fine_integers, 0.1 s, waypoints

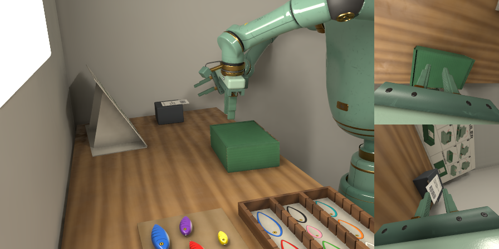R 503 -487 128, 92 -14 -36, 34 -13 93, 30. L 560 46 163, 4 -18 -98, -10 -98 17, 30. Base. Camera 939 1110 466, -22 -93 -28, -97 25 -7
50343,-48693,12765,16249,12810,9679,3009,56029,4600,16283,29588,-1453,734,2971,0,0,0

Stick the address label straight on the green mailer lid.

50075,-52025,11906,14618,13331,10022,3009,55997,4650,16258,29658,-1557,811,2971,-5,15,-10
